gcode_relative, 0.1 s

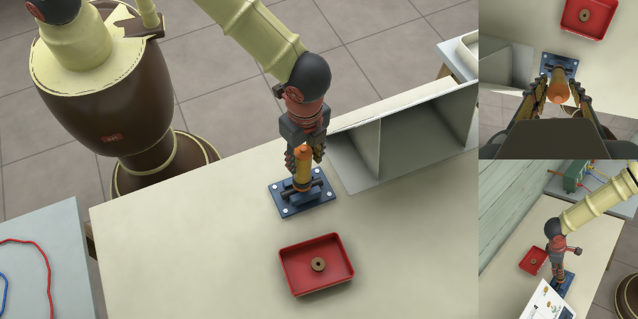R 491 505 177, 0 0 -100, 44 -90 -1, 48. Camera 932 381 995, -50 -2 -87, 16 98 -11

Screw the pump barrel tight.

G91 G1 X0.0 Y0.0 Z0.0 A-0.3 B0.1 C11.8 S48.5
